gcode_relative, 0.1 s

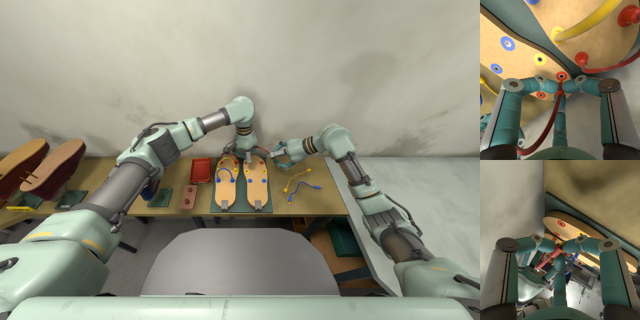R 546 -133 86, 27 66 -70, -96 21 -17, 13, tips 0 -16 131, 11 7 132, -13 7 131. L 566 -30 61, -1 -9 -100, 32 94 -9, 8, tips 0 12 132, 10 -5 131, -10 -6 131. Base. Head 0 49. Camera 105 -2 581, 66 0 -75, 0 -100 0

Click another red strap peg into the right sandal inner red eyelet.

T1 G91 G1 X0.0 Y0.0 Z0.0 A0.0 B0.0 C0.0 S0.0
T2 G91 G1 X-0.1 Y0.3 Z-4.0 A1.1 B0.1 C0.0 S0.0
